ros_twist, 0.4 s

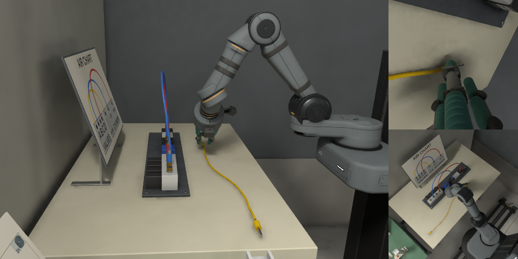R 511 -243 43, -3 -71 -71, 86 -38 35, 30. Camera 680 993 442, -10 -95 -28, -99 10 3

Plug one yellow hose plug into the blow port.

twist: {linear: {x: -0.002, y: -0.055, z: -0.048}, angular: {x: 0.00, y: 0.00, z: 0.00}}
gripper: {position: 0.030}
